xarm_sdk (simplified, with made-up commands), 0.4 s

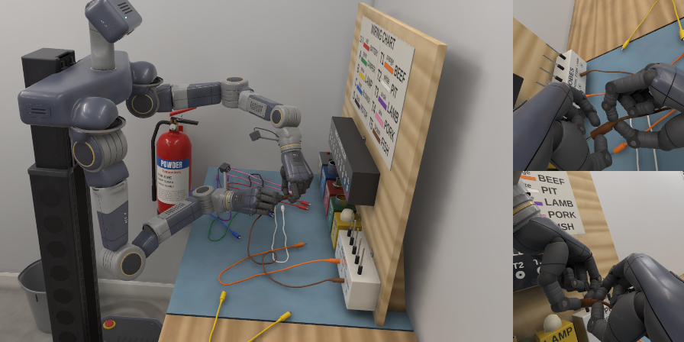R 545 -81 162, 98 10 -18, 20 -75 63, 0, tips 17 36 106, 19 52 109, 7 44 67, -10 40 59, -21 40 54. L 563 -69 159, -1 3 -100, -38 92 3, 5, tips 17 -32 107, 19 -59 108, 7 -45 63, -10 -43 56, -22 -42 51. Base. Camera 469 -1267 786, 0 91 -41, 100 3 7
right.set_servo_cartesian([545.2, -81.1, 161.6, 106.1, -48.8, 83.7])
right.set_gripper_position(0)
right.move_thumb(17.4, 36.3, 106.0)
right.move_index(18.9, 52.5, 108.5)
right.move_middle(6.5, 44.2, 67.0)
right.move_ring(-9.7, 40.1, 59.2)
right.move_little(-21.1, 39.8, 53.6)
left.set_servo_cartesian([562.7, -68.5, 158.6, 178.0, 0.0, -157.6])
left.set_gripper_position(47)
left.move_thumb(17.3, -31.6, 106.8)
left.move_index(18.6, -59.3, 107.5)
left.move_middle(6.6, -44.6, 62.9)
left.move_ring(-10.1, -42.7, 56.1)
left.move_little(-21.8, -41.7, 50.8)
base.move(0.0, 0.0, 0.0)

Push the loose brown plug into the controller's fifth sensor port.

right.set_servo_cartesian([545.3, -81.2, 161.8, 106.0, -48.8, 83.7])
right.move_thumb(19.5, 55.3, 94.0)
right.move_index(23.2, 34.8, 95.2)
right.move_middle(6.5, 44.2, 63.1)
right.move_ring(-9.7, 41.1, 57.0)
right.move_little(-21.3, 41.0, 51.0)
left.set_servo_cartesian([562.7, -68.4, 158.7, 178.0, 0.0, -157.6])
left.set_gripper_position(89)
left.move_thumb(17.3, -29.0, 106.4)
left.move_index(17.6, -64.0, 107.4)
left.move_middle(6.6, -43.2, 72.8)
left.move_ring(-10.0, -40.6, 63.8)
left.move_little(-20.9, -39.4, 57.5)
